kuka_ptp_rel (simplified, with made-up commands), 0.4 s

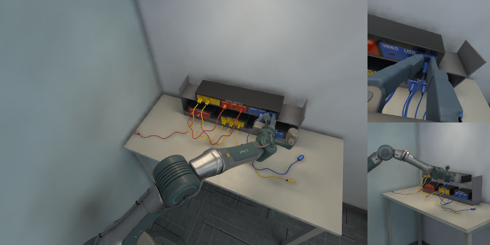R joints 38 48 72 -77 -33 -116, 800 -431 198, 95 -7 -31, -8 -100 -3, 13. Torso joints 26. Base. Camera 125 -372 945, 54 34 -77, 38 -91 -13

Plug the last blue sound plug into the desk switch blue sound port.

PTP_REL {A1 0.15, A2 -0.33, A3 1.05, A4 0.94, A5 -0.31, A6 -1.22}
